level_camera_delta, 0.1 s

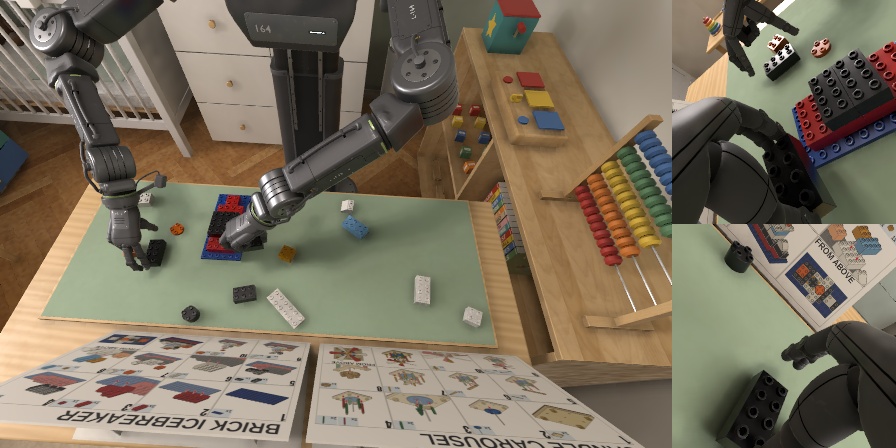R -416 649 317, 0 100 0, 4 0 -100, 81, tips 13 -11 103, 20 88 105, 6 90 105, -9 34 55, -18 33 50. L -177 615 319, 1 100 0, 98 -1 18, 57, tips 12 -8 105, 20 -77 106, 5 -77 105, -8 -34 48, -18 -34 43. Base. Camera 700, 2 86 51, 100 -3 0

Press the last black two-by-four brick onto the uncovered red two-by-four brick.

R500500500t500499500i500501500m500500500r500500500l500500500 L436497511500521502485t503458487i499522498m499524495r499499499l500499500 B500500500
